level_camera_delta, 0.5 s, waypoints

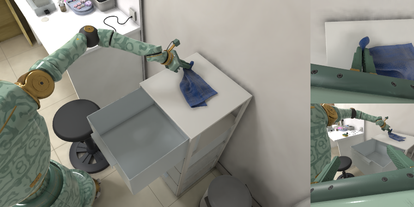R -231 681 140, 7 8 99, 97 -22 -5, 110. L 159 813 844, 79 57 21, 25 1 -97, 4. Camera 1738, 0 80 60, 100 0 0

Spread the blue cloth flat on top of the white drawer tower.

R501500499 L492518516500491501496
